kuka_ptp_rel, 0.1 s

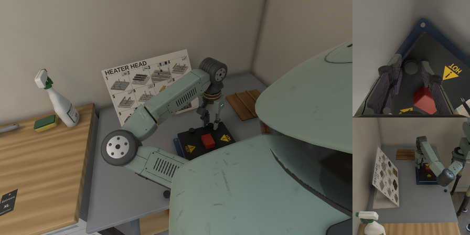R joints -61 102 64 128 64 102 161, 560 -30 933, 0 0 -100, -80 -60 0, 34. Torso joints 580. Base. Camera 106 176 1459, 71 -10 -69, -25 -96 -11

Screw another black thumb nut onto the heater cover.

PTP_REL {A1 0.04, A2 0.21, A3 -0.36, A4 -0.25, A5 -0.34, A6 0.22, A7 0.03}
